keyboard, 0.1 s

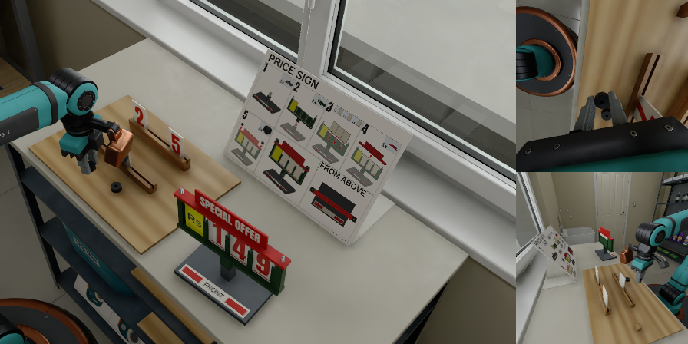R -343 1018 958, 1 100 2, 33 -2 94, 24. Camera 1954, 4 73 68, 100 -6 0

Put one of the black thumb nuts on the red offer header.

> d9 r13 s6 i2 q3 l2 x24
